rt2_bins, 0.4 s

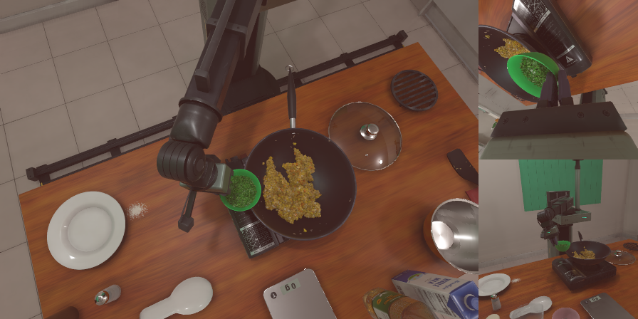R 613 -394 244, 18 28 -94, -51 -80 -33, 6. Camera 728 -420 840, -25 15 -96, 41 91 4

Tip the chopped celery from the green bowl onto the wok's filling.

0 136 177 123 109 140 157 255
